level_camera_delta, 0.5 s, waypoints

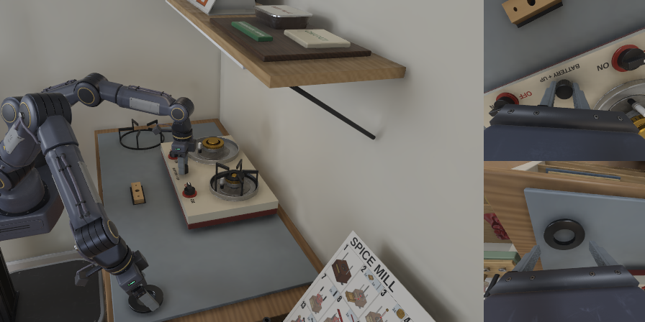R -202 775 697, 36 91 20, -49 0 87, 98. L -175 730 1211, -1 100 1, 13 0 99, 31. Base. Camera 827, 2 50 87, 100 -4 0

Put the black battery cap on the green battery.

R500500500 L503499497499616500494 B500500500
